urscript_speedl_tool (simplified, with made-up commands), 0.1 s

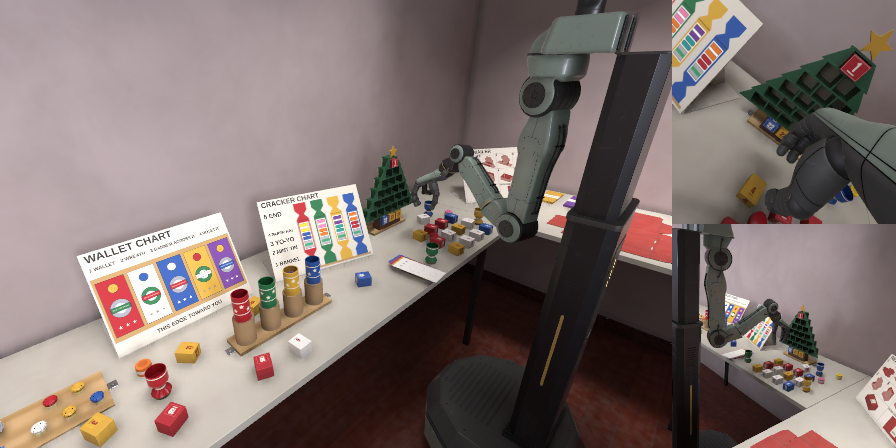R 365 553 1385, -1 100 -1, -71 0 71, 50, tips 19 22 149, 31 91 150, 8 91 150, -13 48 79. Base. Camera 727, -1 42 91, 100 2 0

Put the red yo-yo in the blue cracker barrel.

speedl(in_tool([-0.132, -0.074, 0.148, -0.04, -0.05, 0.13]), a=5)
rq_move(143)
set_thumb([0.000, 0.000, 0.000])
set_index([0.000, 0.000, 0.000])
set_middle([0.000, 0.000, 0.000])
set_ring([0.000, 0.000, 0.000])
set_base([0.000, 0.000, 0.00])
